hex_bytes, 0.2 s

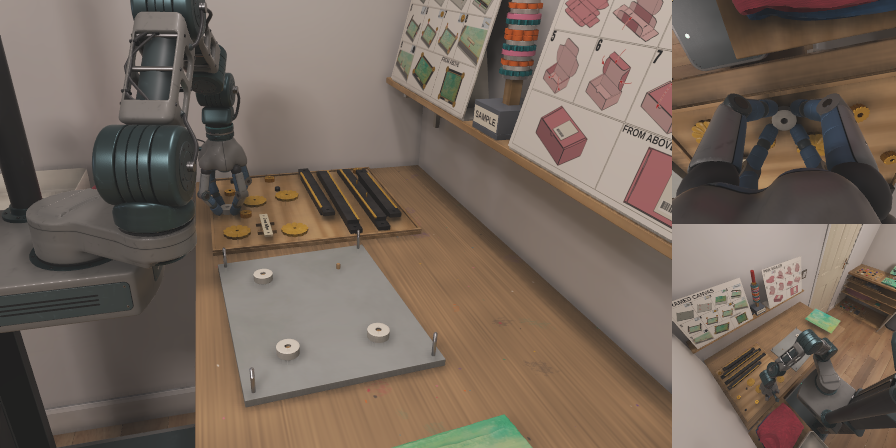R -247 493 1114, 0 100 0, 67 0 75, 31, tips 0 -24 158, 25 0 158, 0 26 158, -25 0 158. Base. Camera 520, 0 44 90, 100 -1 0

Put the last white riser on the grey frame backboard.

800800800800800800E858008657D479A8007BD8007A17BD89F8007BB800800800
